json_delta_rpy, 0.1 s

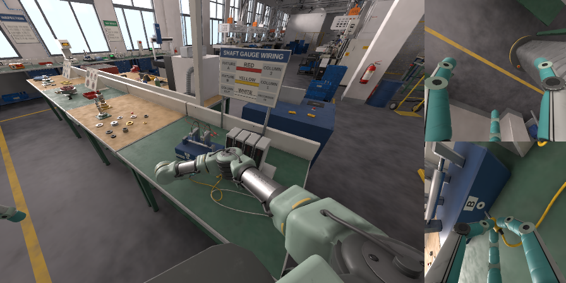R 652 -157 51, 49 -57 -66, -43 50 -75, 9, tips 0 -10 144, 11 5 146, -15 6 146. L 399 356 358, 0 0 -100, 0 -100 0, 142, tips 0 82 147, 71 -41 147, -71 -41 147. Base. Head -24 37. Camera 106 -34 656, 73 -33 -60, -41 -91 0

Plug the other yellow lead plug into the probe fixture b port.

{"right": {"position": {"x": 3.5, "y": -4.4, "z": -0.4}, "rotation": {"roll": -0.9, "pitch": -0.6, "yaw": -1.5}, "grip": 0.00}}
